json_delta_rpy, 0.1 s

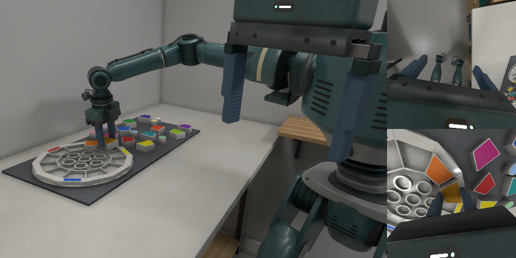R 292 -666 837, -13 -5 -99, -92 -37 14, 41. L 478 51 1126, 0 0 -100, 0 -100 0, 110. Base. Camera 734 198 1215, -66 -68 -32, -73 67 7

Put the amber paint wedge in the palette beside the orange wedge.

{"right": {"position": {"x": 0.5, "y": -0.1, "z": -1.7}, "rotation": {"roll": 0.0, "pitch": 0.0, "yaw": 0.2}, "grip": 0.29}}
